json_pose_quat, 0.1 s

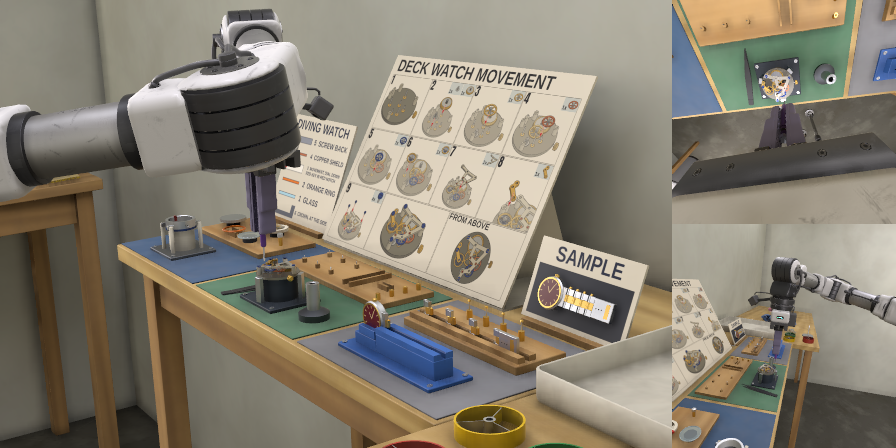R 636 174 949, -1 0 -100, 35 -94 -1, 8. Base. Camera 369 -1132 1281, 26 93 -25, 96 -28 -5
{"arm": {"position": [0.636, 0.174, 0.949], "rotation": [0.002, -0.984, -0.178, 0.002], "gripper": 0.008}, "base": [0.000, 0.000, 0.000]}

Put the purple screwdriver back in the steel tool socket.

{"arm": {"position": [0.646, 0.155, 0.951], "rotation": [0.002, -0.995, -0.102, 0.002], "gripper": 0.000}}
